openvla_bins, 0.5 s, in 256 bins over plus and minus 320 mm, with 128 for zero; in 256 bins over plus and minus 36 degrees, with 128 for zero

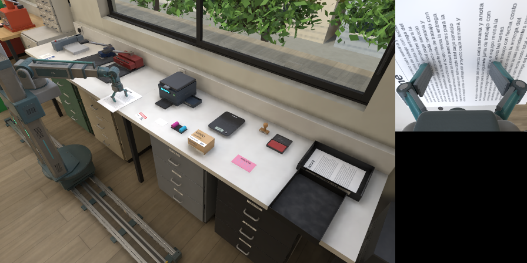R -598 -251 1966, 1 75 66, -69 49 -54, 96. Base. Camera 1101, -1 -75 -66

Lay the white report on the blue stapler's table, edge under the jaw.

127 123 123 146 137 115 231 128 128 128
